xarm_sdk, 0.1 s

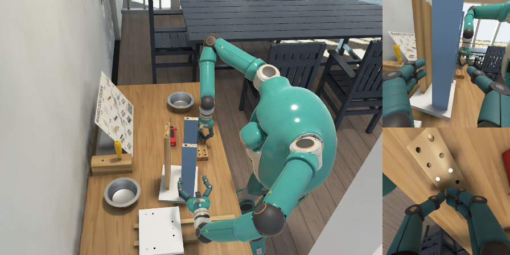R 302 -249 63, 1 0 -100, 85 -53 1, 1, tips 0 -10 146, 12 10 147, -12 7 146. L 421 140 209, 6 -100 2, -100 -6 4, 80, tips 0 49 145, 12 -48 147, -12 -47 146. Base. Camera 576 954 1283, -12 -72 -68, -99 13 4
right.set_servo_cartesian([301.8, -249.0, 62.6, 179.5, 0.0, 58.0])
right.set_gripper_position(5)
right.move_thumb(0.0, -9.6, 145.6)
right.move_index(11.5, 9.5, 146.8)
right.move_middle(-11.5, 6.8, 146.4)
left.set_servo_cartesian([420.8, 140.3, 208.7, 58.4, -87.6, 35.2])
left.set_gripper_position(537)
left.move_thumb(0.0, 49.3, 145.2)
left.move_index(11.5, -47.6, 146.8)
left.move_middle(-11.5, -47.3, 146.3)
base.move(0.0, 0.0, 0.0)

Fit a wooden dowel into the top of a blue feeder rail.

right.set_servo_cartesian([301.8, -249.0, 70.4, 179.6, 0.1, 58.1])
right.set_gripper_position(3)
right.move_thumb(0.0, -9.1, 144.9)
right.move_index(11.5, 7.8, 146.0)
right.move_middle(-11.5, 6.7, 146.4)
left.set_servo_cartesian([420.8, 140.4, 208.6, 58.7, -87.6, 34.9])
left.set_gripper_position(541)
left.move_thumb(0.0, 49.7, 145.1)
left.move_index(11.5, -48.3, 146.7)
left.move_middle(-11.5, -47.7, 146.3)
base.move(0.0, -0.1, 0.0)
